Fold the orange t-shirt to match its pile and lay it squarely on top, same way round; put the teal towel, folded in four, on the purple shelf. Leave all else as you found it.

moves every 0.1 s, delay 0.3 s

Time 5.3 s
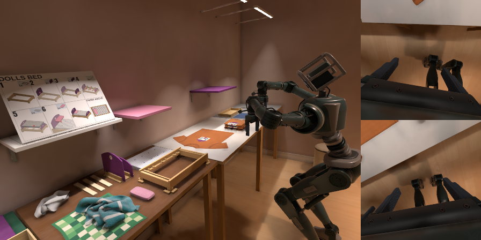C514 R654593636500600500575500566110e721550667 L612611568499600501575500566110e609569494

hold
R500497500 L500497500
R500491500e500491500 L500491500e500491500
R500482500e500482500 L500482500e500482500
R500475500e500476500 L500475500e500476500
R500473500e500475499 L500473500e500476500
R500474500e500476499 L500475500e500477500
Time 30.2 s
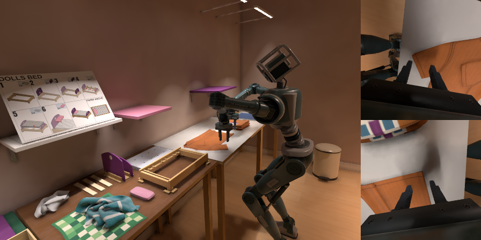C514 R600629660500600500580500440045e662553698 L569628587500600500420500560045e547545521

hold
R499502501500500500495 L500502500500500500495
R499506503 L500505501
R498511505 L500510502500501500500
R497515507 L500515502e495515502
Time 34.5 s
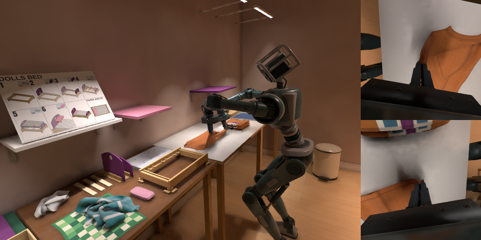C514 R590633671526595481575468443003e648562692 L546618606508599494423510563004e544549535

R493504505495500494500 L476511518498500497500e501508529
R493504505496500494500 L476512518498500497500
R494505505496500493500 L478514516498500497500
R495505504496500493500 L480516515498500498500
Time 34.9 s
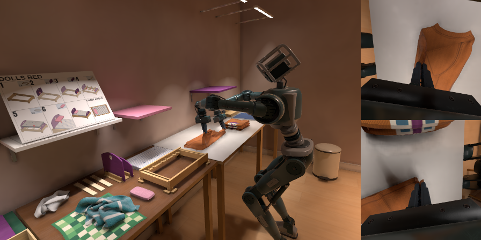C514 R587634673535590474572456446003e641566687 L536620613513599491423516562004e544552546

R496505502496500495500 L482518513498500498500
R497506502497500496500 L484520512
R498507502498500497500 L486524510
R498507502498500497500 L487526509500500500500
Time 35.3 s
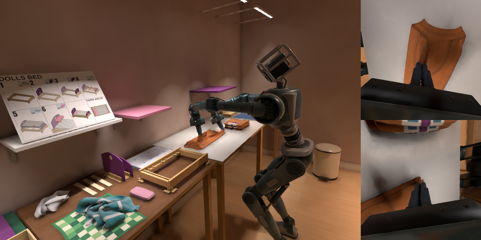C514 R585636674542585468567447449003e633571680 L527627619517598487424521562004e546558558

R499506501498500498500 L490523507
R499504500499500498500 L494516505
R500502500 L497508502
hold
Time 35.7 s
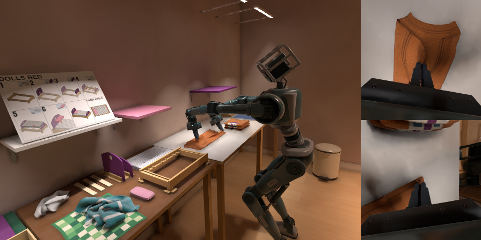C514 R584638675546582465565442451003e629576674 L522637623518597487424523561004e549567567

L499501500
hold
hold
hold
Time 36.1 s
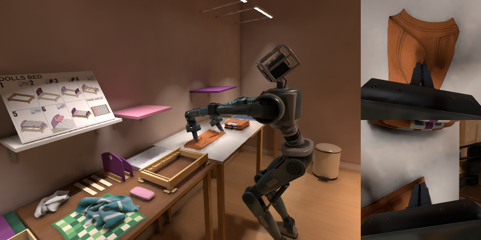C514 R584639675547581465564441451003e628577673 L522639624518598487424522561004e550568569

R499499502501500502526 L499500500500500500526
R497499503503500505500 L497500502501500501500
R494500504506500508500 L495500504502500503500
R492500505508500511500 L493500506504500505500
R489500508509500513500 L490500507505500507500
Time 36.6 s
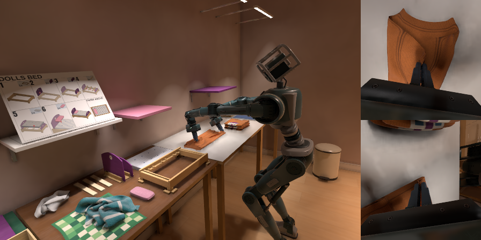C514 R584639676545582466566443450014e630575675 L521639624517598487424522561010e550568569

R487501510509500513500 L488500508505500508500
R485502511509500513500e510486510 L487500510505500507500
R484501512510500513500 L486499511505500506500
R484499511510500513500 L487497510504500505500
